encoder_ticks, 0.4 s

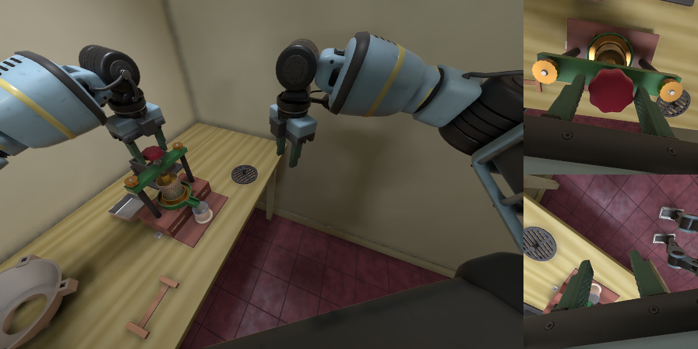R joints 126 33 -89 93 99 -97 -46, 523 -155 280, 0 0 -100, -95 -30 0, 46. L joints 119 25 -81 66 -96 102 92, 629 201 268, 4 6 -100, 78 -62 -1, 61. Torso joints 419. Base. Head -12 45. Camera 187 -17 570, 69 -15 -71, -21 -98 0
3481,2422,1041,3112,3178,946,1523,46,3402,2329,1126,2797,959,3204,3095,61,419,0,0,2048,1912,2559

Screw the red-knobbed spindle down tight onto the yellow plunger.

3481,2422,1041,3112,3178,946,1523,46,3397,2295,1141,2728,957,3244,3691,61,419,0,0,2048,1913,2559
